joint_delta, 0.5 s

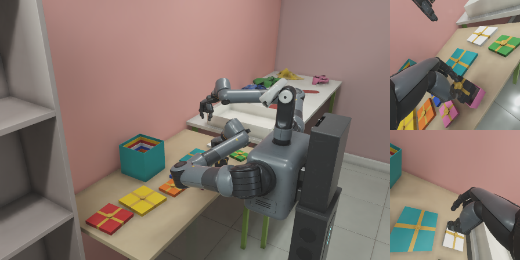R joints 65 97 -54 119 72 -73 65, 582 -358 992, 0 0 -100, 94 -35 0, 15, tips 17 24 123, 25 68 124, 6 44 74, -13 40 66. L joints 73 9 -71 109 36 -96 82, 411 -217 874, 0 0 -100, -92 39 0, 8, tips 16 -29 124, 25 -64 126, 6 -44 70, -13 -41 62. Torso joints 518. Base. Camera -288 1114 1698, 49 -77 -42, -84 -54 1

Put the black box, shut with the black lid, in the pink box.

R500500500500500500500501t500500500i500500500m500500500r500500500 L503506493504503508508492t501494499i500505499m500500501r500500501 B500500500
